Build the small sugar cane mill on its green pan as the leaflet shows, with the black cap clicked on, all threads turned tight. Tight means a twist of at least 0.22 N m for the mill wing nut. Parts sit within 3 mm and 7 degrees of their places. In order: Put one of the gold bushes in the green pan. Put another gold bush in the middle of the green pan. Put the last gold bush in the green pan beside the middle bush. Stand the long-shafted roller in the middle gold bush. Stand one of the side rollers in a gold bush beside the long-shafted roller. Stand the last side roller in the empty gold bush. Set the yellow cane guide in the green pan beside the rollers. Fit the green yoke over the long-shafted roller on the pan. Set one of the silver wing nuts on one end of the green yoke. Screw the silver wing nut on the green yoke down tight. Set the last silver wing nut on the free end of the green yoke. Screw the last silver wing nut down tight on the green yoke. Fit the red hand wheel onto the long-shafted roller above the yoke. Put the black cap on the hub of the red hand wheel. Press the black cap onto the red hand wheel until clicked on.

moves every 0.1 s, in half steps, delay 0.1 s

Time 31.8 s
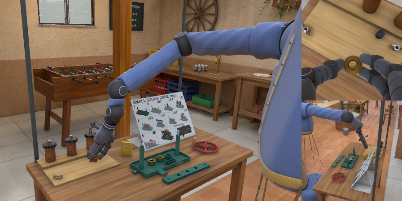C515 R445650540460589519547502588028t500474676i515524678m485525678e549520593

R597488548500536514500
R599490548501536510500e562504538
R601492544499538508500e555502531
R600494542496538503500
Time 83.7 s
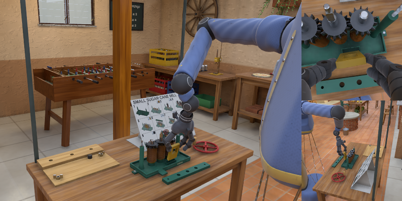C515 R535643551486594532589498545054t500461676i515532682m485543678e575502608

R493508509
R498498502
hold
hold
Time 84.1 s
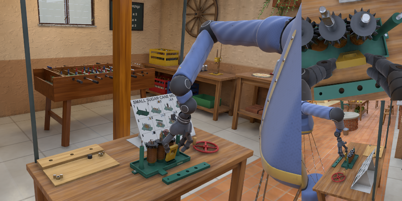C515 R534644552486594532589498545054t500461676i515532682m485543678e578504609

hold
R502500496504502500500
R502502496506504499500
R503502494508504497500
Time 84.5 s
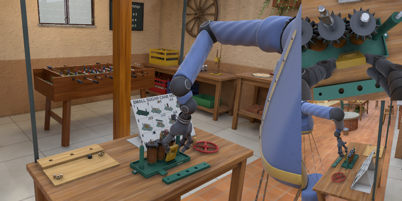C515 R534645552486593534590497544054t500461676i515532682m485543678e575504608

R503502494508504497500
R502504496506502499500
R502504496
R502502496502500500500
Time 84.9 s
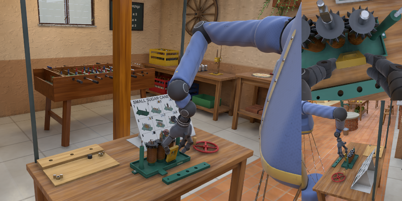C515 R535646552488592538591494542054t500461676i515532682m485543678e568506605

R503498494
R501498492
R499496490
R497498492498500498500
